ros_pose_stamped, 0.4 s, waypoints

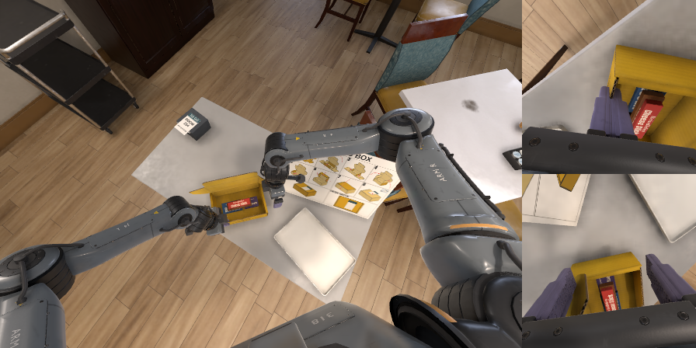R 393 -141 945, -9 1 -100, -99 13 9, 94. L 363 84 868, -4 -26 -97, 99 -13 0, 3. Base. Head -20 69. Camera 212 -19 1704, 34 -13 -93, -35 -94 0
right_pose: {position: {x: 0.3931, y: -0.1414, z: 0.9450}, orientation: {x: 0.658, y: -0.752, z: -0.034, w: 0.030}}
right_gripper: {position: 0.0940}
left_pose: {position: {x: 0.3629, y: 0.0838, z: 0.8682}, orientation: {x: 0.745, y: 0.654, z: -0.100, w: 0.085}}
left_gripper: {position: 0.0026}
base: {forward: 0.0000, left: 0.0000, turn_left: 0.000}
head: {pan: -0.356, tilt: 1.201}

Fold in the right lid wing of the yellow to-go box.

right_pose: {position: {x: 0.3896, y: -0.1336, z: 0.9450}, orientation: {x: 0.660, y: -0.750, z: -0.036, w: 0.029}}
right_gripper: {position: 0.0937}
left_pose: {position: {x: 0.3625, y: 0.0836, z: 0.8663}, orientation: {x: 0.746, y: 0.653, z: -0.096, w: 0.086}}
left_gripper: {position: 0.0003}
base: {forward: 0.0001, left: 0.0000, turn_left: 0.000}
